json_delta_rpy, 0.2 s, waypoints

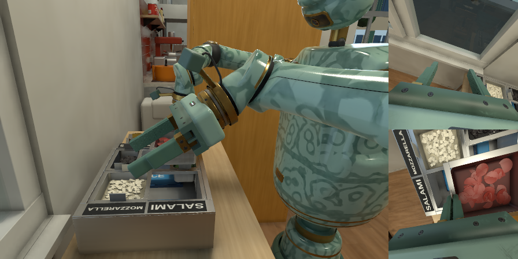R 472 -27 254, 16 2 -99, 6 -100 -1, 3. L 509 320 383, 85 17 -50, 20 -98 1, 72. Base. Camera 437 643 541, -3 -94 -34, -100 2 2

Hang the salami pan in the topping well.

{"right": {"position": {"x": 1.5, "y": 80.0, "z": -10.0}, "rotation": {"roll": -1.0, "pitch": -1.6, "yaw": 0.3}, "grip": 0.00}, "left": {"position": {"x": -1.1, "y": 0.0, "z": -0.4}, "rotation": {"roll": 0.0, "pitch": 0.3, "yaw": -0.3}}, "base": {"forward": -0.1, "left": 0.1, "turn_left": 0.0}}
